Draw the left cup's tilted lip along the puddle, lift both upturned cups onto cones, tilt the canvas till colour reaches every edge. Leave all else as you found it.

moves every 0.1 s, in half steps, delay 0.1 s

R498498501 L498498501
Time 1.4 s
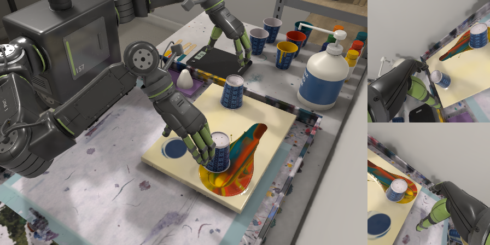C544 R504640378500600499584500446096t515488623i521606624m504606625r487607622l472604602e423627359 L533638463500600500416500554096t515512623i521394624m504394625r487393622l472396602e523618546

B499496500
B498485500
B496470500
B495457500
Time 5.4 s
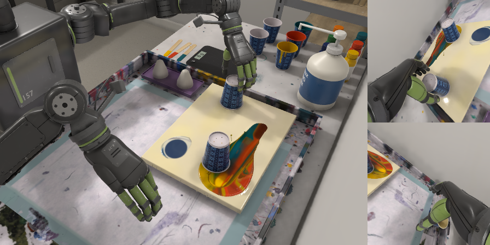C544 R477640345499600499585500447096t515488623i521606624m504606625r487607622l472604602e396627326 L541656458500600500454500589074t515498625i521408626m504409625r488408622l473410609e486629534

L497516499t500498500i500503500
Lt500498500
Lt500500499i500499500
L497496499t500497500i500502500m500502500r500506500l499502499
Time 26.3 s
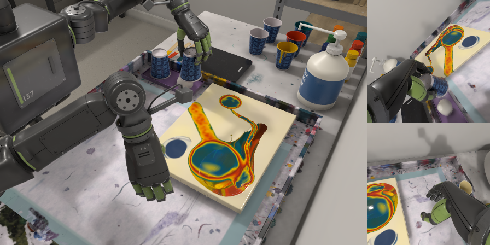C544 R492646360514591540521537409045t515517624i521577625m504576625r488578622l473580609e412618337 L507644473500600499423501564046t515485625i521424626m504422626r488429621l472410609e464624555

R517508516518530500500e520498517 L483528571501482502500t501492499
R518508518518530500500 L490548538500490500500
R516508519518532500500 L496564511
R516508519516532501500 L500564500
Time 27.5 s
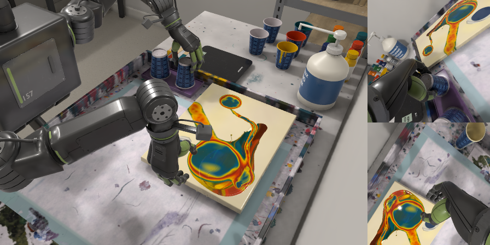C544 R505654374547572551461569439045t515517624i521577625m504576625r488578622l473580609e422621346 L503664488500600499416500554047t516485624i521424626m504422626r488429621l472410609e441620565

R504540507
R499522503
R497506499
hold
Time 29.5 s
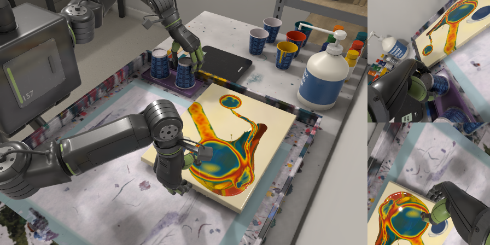C544 R508667376549571551458570443045t515517624i521577625m504576625r488578622l473580609e423628347 L503664489500600500416500554057t516490625i521418626m504417626r488423622l473409608e441620565

R502534499 L496434497t499502500i500498500r500495500l500501500
R500524500 L497434499i500501500l500503501
R498518501 L497448499l500502501
R498514501 L496466497
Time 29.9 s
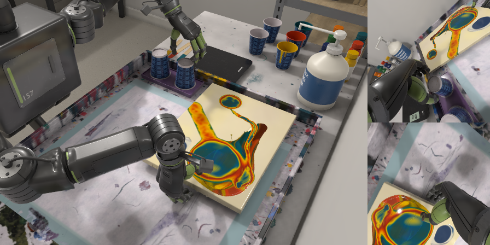C544 R509675376549571551458570443045t515517624i521577625m504576625r488578622l473580609e423633348 L503652489500600500416500554071t515496624i521410626m504410625r488411622l473409608e444622565

L497484499
Rm500502501
Rm500504501
hold
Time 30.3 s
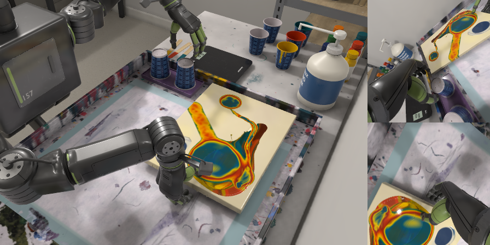C544 R508677376549571551458570443044t515517624i521577625m504574624r488578622l473580609e423633348 L503648489500600500416500554071t515496625i521410625m504410625r488410622l473408608e446622564

hold
Rm499505501
L498498496
Rm499506502
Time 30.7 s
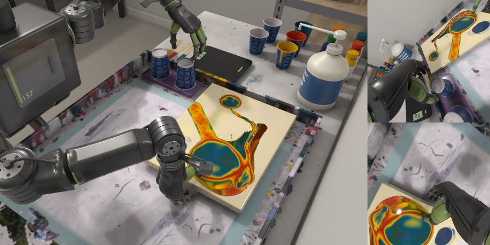C544 R509677376549571551458570443044t515517624i521577625m504574625r488578622l473580609e423633348 L503648489500600500416500554071t515496625i521410625m504410625r488410622l473408608e446622564

hold
hold
R501498506m500506501 L505498493499494503500t500489500i500512500m500512500r500512500l500512501
R504494512 L512500488498488505500
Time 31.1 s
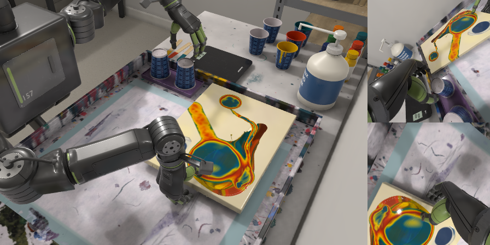C544 R509677376549571551458570443045t515517624i521577625m504576626r488578622l473580609e423633348 L503648488500600500416500554071t515496625i521410625m504410625r488410622l473408608e446622564

R508494516 L520500481496480511500t500489500i500511500m500511500l500507500
R512498519t500504501i500496501m500496500r500495500l500496500 L526498476494474514500t500497500l500502499
R508498516502500495500i500496500m500494499 L529498472492470515500t500497500
R504494512504498489500t500504500i500495500m500493499r500499500l500496500 L528498471493468517500i500502500
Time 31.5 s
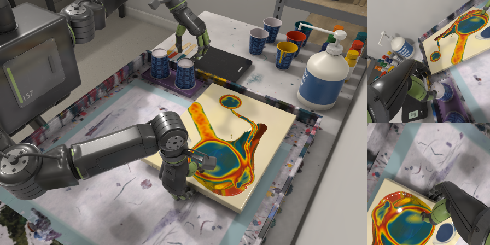C544 R510676379549571551458570443046t515517624i521577625m504580626r488577622l473579609e425633350 L507648484493600496409495541047t515485625i521423625m504423625r488422622l473419609e455623560

R497490504508498485500t500505500i500495500m500493499r500502500l500496500 L528498471495468516500t501491499i500505500m500503500
R494488501511498481500t500501500i500499500m500497500r500499500l500495500 L528498471495468516500t500499500i500499500m500500501
R493488499510498479500t500506499i500497499m500499499 L528498471495468516500t500501500i500498500m500499500
R494490501510496479500t500505499r500498500l500497500 L529500472495468516500
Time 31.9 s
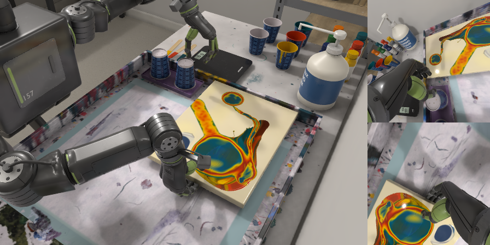C544 R511675381555563555466577446034t516522624i521571626m504573626r488576622l473573609e421635346 L514649478482598488403484518039t515480624i521426625m504425625r488422622l473420609e468625552

R494490501512496479500t500507498i500496499m500497499r500498499l500497500 L531500472495468516500
R496490500512498479500t500504499l500497500 L529500472493470517500
R496490502509498482500t500504500i500496500 L527498473492470515500
R497488504506498486500t500501500i500497500 L527498473494468514500
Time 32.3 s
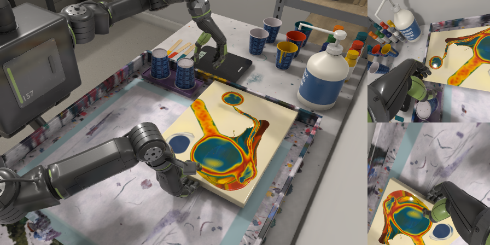C544 R510673381563549560480585452029t516528623i521570625m504575625r488573621l472569609e414640340 L521649471473594478404471496045t515483624i521423625m504423625r488422622l473420609e478627543

R498490505t500502500i500497500 L529500472495468516500
R501492506503498496500t500502499i500496499m500494499 L530500474495468516500
R501494506t500503499 L528500475495468516500
R500494504t500504499i500495499 L527500473493468517500
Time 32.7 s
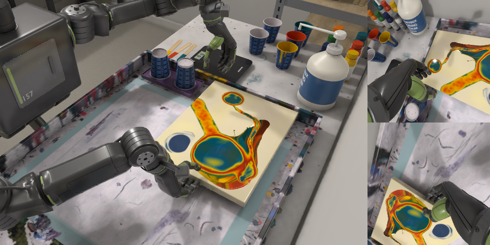C544 R510672380565543562485588454027t516531623i521569625m504575626r488573621l472568609e412641338 L528649465469589466412460474045t515483624i521423625m504423625r488422622l473420609e485628534

R495494498t500504499m500494499 L526500472493470517500
R488494488t500504499i499495499r500499500 L527500473495470516500
R477496471t500504499 L527500473495468516500
R471498459t500504499i500496499m501494498l500498500 L524498472495468516500e519492462
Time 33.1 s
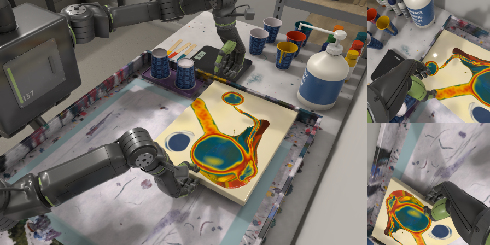C544 R509671380565543563486588454018t516535622i521565624m504572625r488573621l472568609e411641337 L535649459467583454427447457045t515483624i521423625m504423625r488422622l473420609e491629525

R468500453t500505499i500496499m500496499r500499500l500497500 L525498470494468514500
R469498455t499494503i501501502m500497501r500496501l500496500 L525498470494468514500
R472498456t499494503i500501502m500498501r500490501 L526502472493468517500e515490463
R473498458t499494503i500500502m500497501 L525506474495470516500
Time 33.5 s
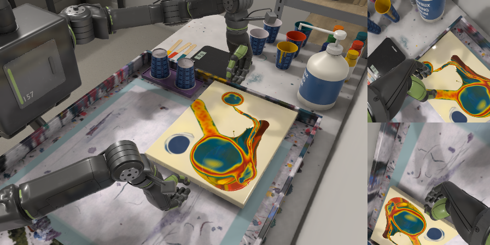C544 R503671370565543563486588455010t516538621i521561624m504566624r488571621l472565609e403642331 L541649452470576443447437444045t515483624i521423625m504423625r488422622l473420609e494628516

R476498465m500496500r500494500 L520528477495474512500
R481500476t501508498i500495499m500498500r500498500 L513550480495480509500
R489498487t500500501i500499500m500498500 L506552490498490505500e501516497
Rt501508498i500495498m500498499 L501540497
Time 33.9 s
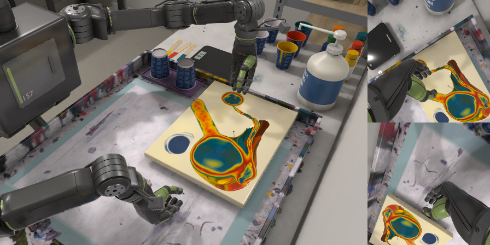C544 R498671362565543563486588455013t515534624i521561625m504562625r488562622l472564609e397642328 L546656447475571434465430438045t515483624i521423625m504423625r488422622l473420609e496629511

Rt500496501i500501500m500499500 L496520502
hold
hold
hold
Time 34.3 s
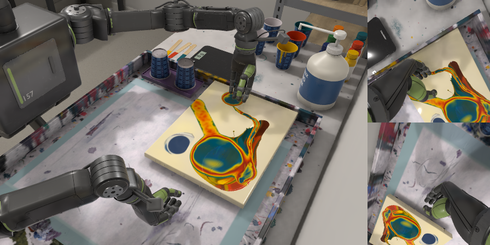C544 R498671362565543563486588455010t515535624i521559625m504561625r488562622l472564609e397642328 L547662446475570434467429438045t515483624i521423625m504423625r488422622l473420609e496631512

hold
hold
hold
hold
